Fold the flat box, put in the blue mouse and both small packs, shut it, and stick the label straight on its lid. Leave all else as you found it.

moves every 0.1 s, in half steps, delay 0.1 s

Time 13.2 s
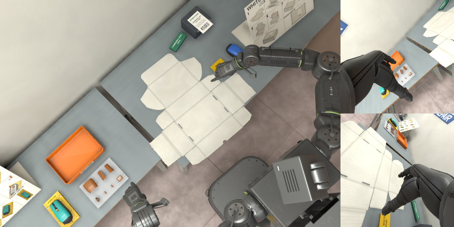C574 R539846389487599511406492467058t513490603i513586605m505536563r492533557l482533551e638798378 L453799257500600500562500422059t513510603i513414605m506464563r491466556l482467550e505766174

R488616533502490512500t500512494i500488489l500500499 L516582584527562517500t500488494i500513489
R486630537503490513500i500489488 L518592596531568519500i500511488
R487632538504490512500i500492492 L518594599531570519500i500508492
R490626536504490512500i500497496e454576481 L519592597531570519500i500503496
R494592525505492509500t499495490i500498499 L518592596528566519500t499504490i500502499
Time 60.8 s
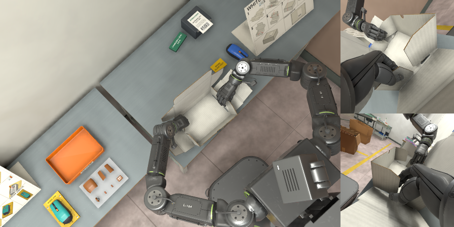C574 R547871366500595468423479439024t513521604i518557605m504558605r490558602l477560592e631816374 L492872337492599512415500447000t513467604i518457606m504458605r489460602l477460591e471810250

hold
Rt500501500i500498500m500498500r499499500l500499500
Rt500504500i500495500m500495500r499495500l500495500
R500498497r500495500
Rt500504500i500496500m500496500r500495500l500495500
Rt500501500i500499500m499500500
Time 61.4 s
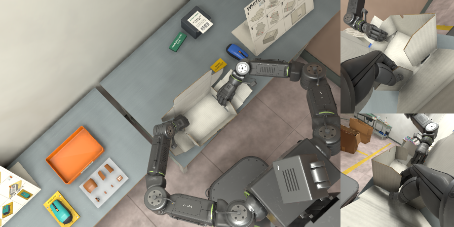C574 R547872366500595469423480439017t513524604i518554605m504554605r489555602l477556592e631817374 L492872337492599512415500447000t513467604i517456606m504458604r489460602l477460591e471810250

Rt500503499i500497499m500499499 Lt503476489i499516493r502505498
Rt501509497i500494498m500497499
Rt501515495i500491497m500495498
Rt501513496
Rt500507498r500494500l500495500
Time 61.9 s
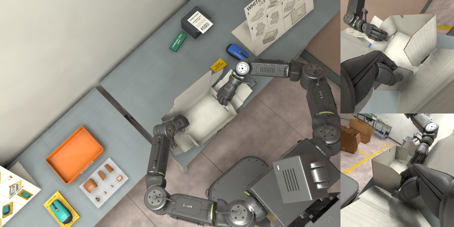C574 R547872366500595469423480439003t514533602i518547604m503550604r489552602l477554592e631817374 L492872337492599512415500447000t513467604i518457606m504458604r490460602l477460591e471810250

Rt500503499i499496499m500499500l500493500
Rt500506498i499494498m500499500l500499500
R500500500t500508497i499492497m500498500r500497500l501498499
R493512501l501498499
R481524502m500498500r500498500l500498500
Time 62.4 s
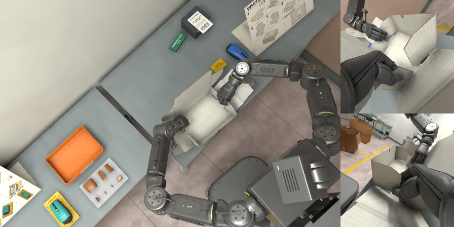C574 R547872366500595469423480439000t514535602i517547604m503547603r489546602l477552592e631817374 L492872337492599512415500447000t513467604i518457606m504458604r490460602l477460591e471810250

R478528502t501508497i500492497l500499500
R486524501m500498499
R493516501t501509497i500492497m501497499r501497499
R498512501i499492498l500499500
R500514500
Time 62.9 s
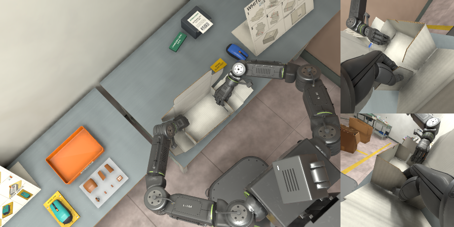C574 R544876367500595468423480439000t513535602i518546604m503547604r489544602l477550592e627819373 L492872337492599512415500447000t513467604i518457606m504458604r490460602l477460591e471810250

R500518500
Rt502509496i500490496m500495498 L500504497
R503514500
hold
hold
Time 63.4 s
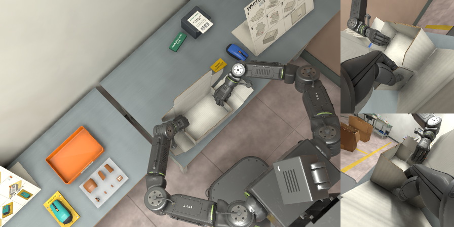C574 R543877367499595470424480439000t514535602i518546605m504546604r490542602l477549592e626820373 L492872337492599513415500447000t513467604i518457606m504458604r490460602l477460591e471810250

hold
hold
L500500500500500500500
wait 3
L500500500500500500500
hold
hold
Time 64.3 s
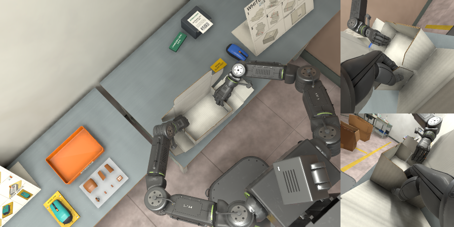C574 R543877367498596471424480438000t514535602i518546604m504546604r490542602l477549592e626820373 L492872337492599513415500447000t513467604i518457606m504458604r490460602l477460591e471810250

hold
Lt503480491i499512495m500505498
Lt501492497i500505498m500502499r500502499
Lt500501500i499500500m500499500r500499500
Lt500501500i499499500l500498500
Lt500501500i500498500m500498500r500498500l500497500
Rl502500500 L501500502t500501500i500496501m500497500r500497500l500497500
Lt500504500i500493500m500494500r500493500l500494500
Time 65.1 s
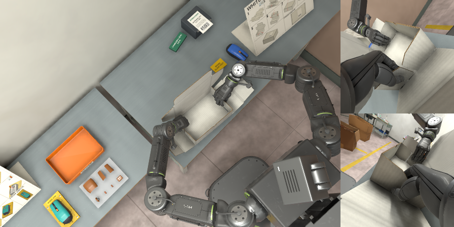C574 R543877367498596471424480438000t514535602i518546604m504546604r490542602l477549592e626820373 L492872337492599513415500447003t513470605i518454606m503455604r489457602l477457591e471810250

Lt500510500i499489499m500489501r500487500l499486501
Lt500514500i500486500m500485501r500483500l499483501
Lt500517500i500483499m500482501r500482500l500481500
Rt501510497m500495498l500501500 Lt500518500i500482499m500481500r500482500l500480500
Lt500518500i500482499m500482500r500481500l499483498
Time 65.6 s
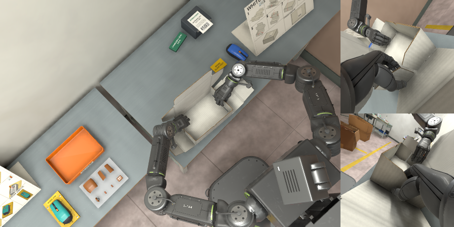C574 R543877367498596471424480438000t514535602i518546604m504546604r490542602l478549592e626820373 L492872337492599513415500447043t513489605i518433606m503434606r489434603l476433593e471810250

Lt500517500i500484500m500483500r500481500l501486497
Lt500510500i500489500l501491497
Lr500494499
Ll500496498
hold
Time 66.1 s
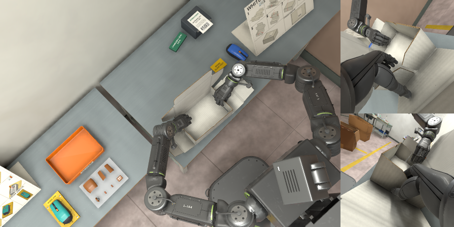C574 R543877367498596471424480438000t514535603i518546604m504546605r490542602l478550592e626820373 L492872337492599513415500447075t513505605i518416605m503417606r489416602l476418589e471810250

hold
L500494500l500499500
L502460499497498500500
L502416499
L502382499
L499370496499498498500e487442490
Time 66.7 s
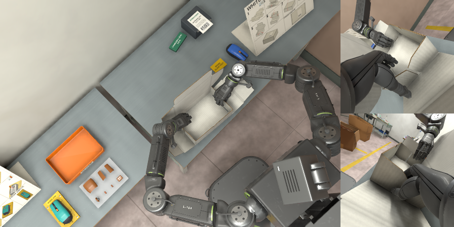C574 R543877367498596471424480438000t514535603i518546604m504546605r490542602l478550592e626820373 L492863337492599512416500446075t513505605i518416605m503417606r489416602l476417588e470808250

L476396470501490492500
L451430439502478483500
Rt502511496m500494497l499501500 L430460413504468476500
L421472402503464472500
L418478401503464472500
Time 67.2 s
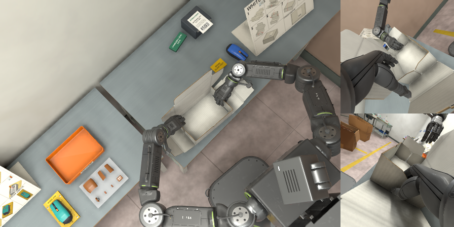C574 R543877367498596471424480438000t514535603i518546604m504546605r490542602l477550592e626820373 L484846327500599513424508436075t513505605i518416605m503417606r489416602l477417588e467800237

L417482403503466475500
L415494407502472480500e515486411
Rl502500500 L411508412500482487500e515486432
L423536426501490492500
L438560445502496496500
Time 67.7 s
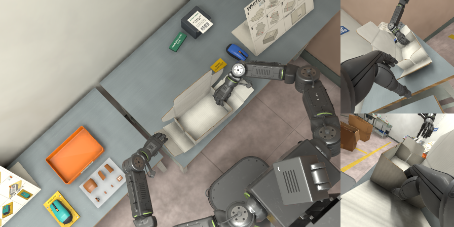C574 R543877367498596471424480439000t514535603i518546604m503546605r490542602l478551592e626820373 L464845305512598517441521422075t513505605i518416605m503417606r489416602l477417588e470798213

L466588471503498497500
L492604493503500497500
L507584505
hold
hold
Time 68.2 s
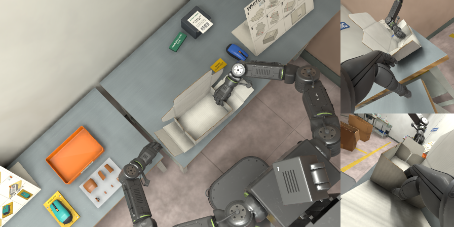C574 R543877367498596471424480439000t514535603i518546604m503546605r490542602l478551592e626820373 L461861302515597519442524422075t513505605i518416605m503417606r489416602l477417588e471803214

Rl499501500
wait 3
Rm500494496l502500500
hold
L504498502
hold
L501498502
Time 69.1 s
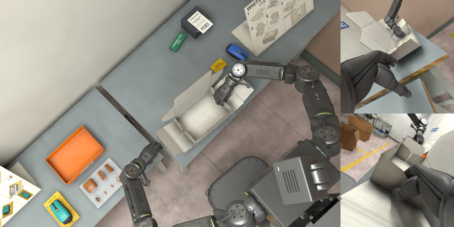C574 R543877367498596471424480439000t514535603i518546604m503546604r490542602l478552592e626820373 L461862302514597519442524422075t513505605i518416605m503417606r489416602l477417588e471803215

hold
Rt501511495l499501500
hold
L510496510502502499500
L525492528505504496500
Rl502499500 L542482549511506491500
L556468563517512486500
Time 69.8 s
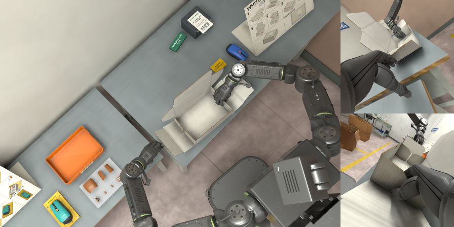C574 R543877367498596471424480439000t514535603i518546604m503546604r490542602l476552592e626820373 L462861303515597520442525423075t513505605i518416605m503417606r489416602l477417588e471804215

L562460571523514481500e494516541
L566462573527518479500
L567470574525518477500
Ri499490496l500501500 L570482575522518477500
L572492573519516479500t500497500i500503500m500502500r500503500l500502501
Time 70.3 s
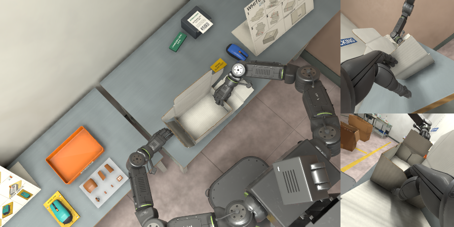C574 R543877367498596471424480439000t514535603i518546604m503546604r490542602l478551592e626820373 L475854318530590532439544434075t513505605i518416605m503417606r489416602l477417588e470808224

L574504569516514485500t500494501i500503501m500501500e512554560
L569516563511512488500t500484502i500508501m500504500r500505500l500504502e517554556
L560532552507512492500t501472500i499514501m500508500r500505500e518550555
L547540542505510496500t501475499e517538550
L534542529503506497500t501475495i500513499m500508499r500503500l500503501
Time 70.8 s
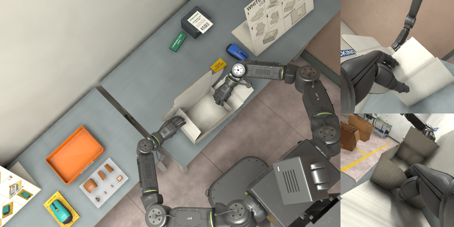C574 R543877367498596471424480439000t513535603i517545605m503545604r490542602l477552592e626820373 L490855333544582537438558447053t513489607i518426607m503421606r489421602l476420590e472818236

L523540520500502503500t499509498i501503498m500509499r500510500l500507502
L517536515495500507500t499518499i501499498m500504500r500507500l500505501
L520538515490498513500i500501499m500504501r500507500l500505500
L514524512488496520500t500510500r500503500l500503500
L510514502484494525500t500501500i500502500m500504500l500503500
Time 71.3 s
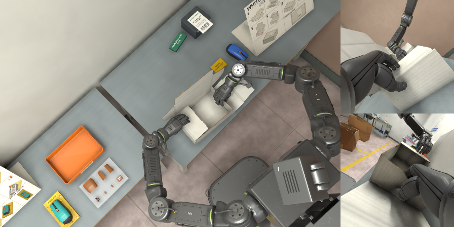C574 R543877367498595470424479439000t513535603i517545604m503546604r490543602l477552592e626820373 L495864338542584535435555447045t513490604i518432605m503431605r489431602l477428592e474822243

L506508501484494528500t500498500l500502500
L506512501484494528500t500495500i500499500m500501499r500504500l500505500
L503520500484496525500t500492499i500504500m500502499r500506500l500506500
L500528500483498521500t500493500m500502500r500505500
L497528497482498519500t500494500i500505500m500503500r500502500l500503500e493478521
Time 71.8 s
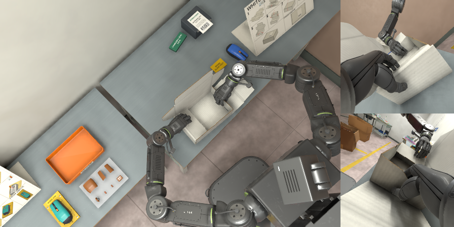C574 R543877367498595470424479439000t513535603i517545604m503545604r490542602l477552592e626820373 L496866338526593527429537440041t513486604i518433605m503432605r489435602l477434592e472817243

L496526498484500518500i500505500m500503500l500503500
L497518497485500517500t500496500i500505500m500503500r500502500l500503500
L497514497488500514500t500496499i500505500m500504500r500501500l500503500
L497510497490498513500t500495499i500506500m500504500l500503500
L495508497488498514500t500494499i500506499m500504500r500501500l500503500
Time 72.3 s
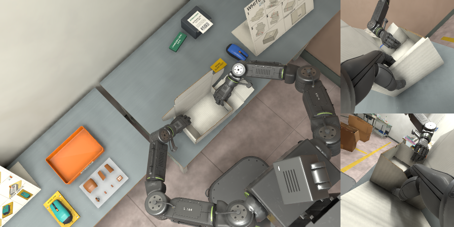C574 R543877367498595470424479439000t513535603i517545604m503545604r490542602l477552592e626820373 L495871337513598516426521436030t513480604i518438605m503437605r489438602l476439592e471813246

L493506495483496521500t501493499i500507499m500504500l500503500
Rt503512495l499500500 L492504493483496524500t501493499i500507499m500504500l501503500
L495502497488496520500t501493498i500507499m500504499r500502500l501503500
L496500498492498512500t500493498i500507499m500505499l500503500
L498498501495500507500t500493498i499507498l500503500
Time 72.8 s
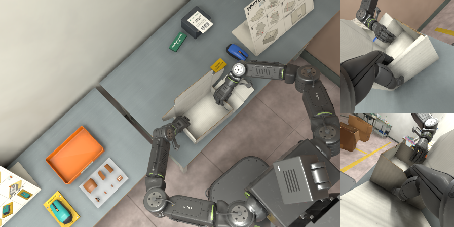C574 R543877367498595470424479439000t514535602i517545604m503545604r490542602l476552592e626820373 L493873336499600506426503433013t514470602i518445605m503443604r489439602l477444592e470808249

L500498500498500501500t500493498i499507498m500504499r500502500l500503500
Rt502512495l501499500 L499498498505502493500t501492497i499507498m500504499
L497498497512506486500t501491497i500508499r500502500
L497500497516508482500t501490496i500508498r500502500
L497500497518508481500t501489496i500508498m500503500r500502500l501502500
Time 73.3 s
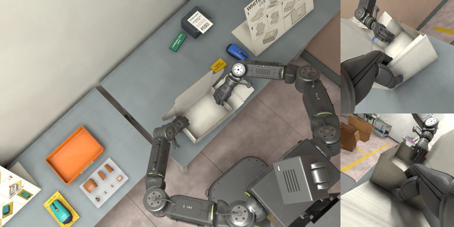C574 R543877367498595470424479439000t514535602i517545604m503545604r490542602l476551592e626820373 L493873335500600507425505434006t514467601i517449604m503447604r489442602l477446592e470809248

L497500497518506481500t501487495i500509497m500504500r500503499
L499498498515506483500t501487495i500510497l501503499
Lt502485494i499511496m500505498r500502500
L500500500t502484493i499513496m500506498
Lt502482492i499513495r500502500
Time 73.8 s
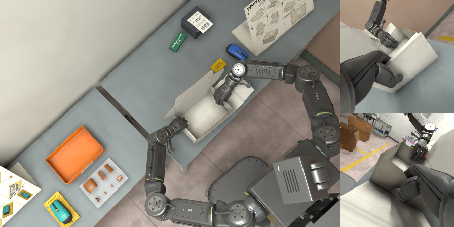C574 R543877367498595470424479439000t514535602i517545604m503545604r490542602l477551592e626820373 L492872335513597518424522439004t514466602i518449605m503448605r489445601l477446592e471814245

Lt502481491i499514495m501506498r500502500
Lt502480490i499515494m501507497r500503499
R500500500500500500500 Lt502479490i499516494m501508497
Lt503478489i500516493r500503499l500502500
Ri499490496l502500500 Lt503477488i500517493r500502500
Lt503476487l500503500
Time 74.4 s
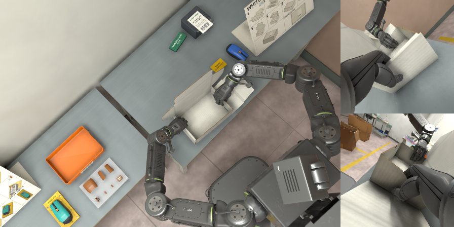C574 R543877368498596471424479439000t514535603i517545604m503545604r490542602l477551592e627820373 L492873335514597518423522440004t514466602i517450605m504449605r489448601l477447592e471815245

L502498499t503475486i499517492m500508496
R502498499500500500500
Rt501512495l499501500 Lr501503499l501504499
hold
Rt501511496m501496498l499499500
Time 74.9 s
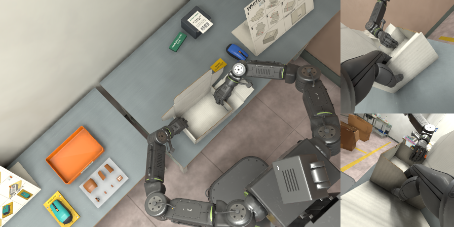C574 R543877368498596471424479439000t514535603i516545605m503545604r490542602l477552592e627820373 L492873336514597518423522440003t515466602i520450605m504450605r490448601l477447592e471814245

Rt501509497i500492497m501497499l500499500
Rt500504499i500497499m500499500 L502498499498502501500
Rt500500499i500501500m499500500r500501500l501501500 L503498500497504503500
Rt500499500i500501500m499501500r500502500l501502500 L504498502497506505500
Rt500498500i500502500m500502500r500503500l500503500 L504498502497506505500
Rt500498500i500502500m500503499r500503500l500504500 L504500502497506505500
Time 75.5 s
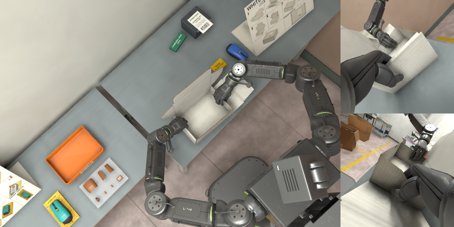C574 R543877368498596471424479439001t513533603i516546605m502547605r490543601l477552592e627820373 L492872336513598516422520441003t515466602i520450605m504450604r490449601l478448592e471814246

R502498499499500498500t500495500i500506500m500506500r500506500l500506500 L504500502497506505500
R503470497496500495500t500488501i500512500m500511500r500512500l501509500 L505500503495506507500i496518492r500501500
R503434495t500486501i501513500m500512501r500516501l500509500 L505498503495508507500
R503400495496500498500m501509501
R499388493499500498500r499508500
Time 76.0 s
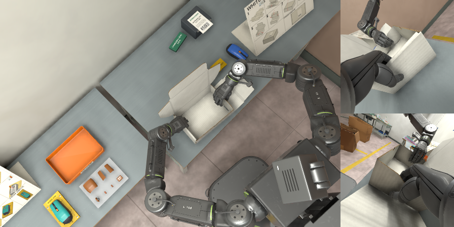C574 R543873367499595469423480439023t513522604i517557605m503557604r490555602l478562592e627818374 L493872336509599513418515444003t515466602i520450605m504450604r490450601l478450591e471813249

R481406469503500500500i500502500e498458514 Lm500507497r500502499
R457438440510502502500m500501500
R437470415512504503500
R425490404517506505500
R423498400517506505500
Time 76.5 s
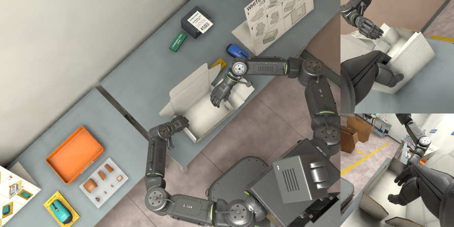C574 R536856358499597474423483439033t513517604i517562605m503562605r489563602l477564592e625810376 L493872336509599512417514445003t515466602i519450605m504450604r490450601l478450591e471813249

R423500398519506505500e429492498
R423500398519506505500e419484495
R422502396518506506500e410484490
R422502396518504506500e402484484
R426502401517504505500e403486478 Lt501475486i497519491r500501500
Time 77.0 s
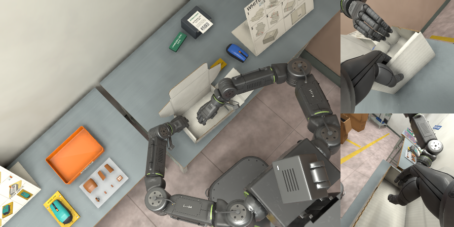C574 R521856339496599487420488441033t513517604i517562605m503562605r489563602l477564592e612808376 L493872336509599512417514445003t515466602i519450605m504450604r490450601l478450591e471813249

R447500427514504504500
R472500461
R492500486
hold
Li496520490r500502500l500499500
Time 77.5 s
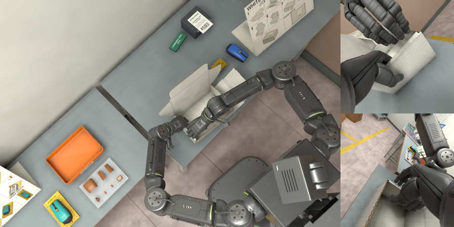C574 R510857325493600495419492442033t513517604i517562605m503562605r489563602l477564592e598806373 L493872336509599512418514445003t515466602i521450605m504451604r490450601l478450591e471813249

hold
hold
Lt501475486i501518492r500503499l499501500
R506498501 L504498499
hold
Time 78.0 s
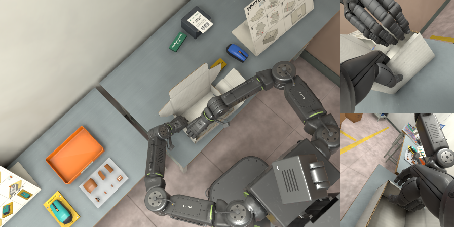C574 R510857325493600495419491442033t513517604i517562605m503562605r489563602l477564592e598806372 L493872336509599512417514445003t513466602i514450605m503450604r490450602l477450591e471813249

hold
R504498499 L503498497
hold
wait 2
R504508502 L504504502497500505500
R504518505 L505508503492498512500
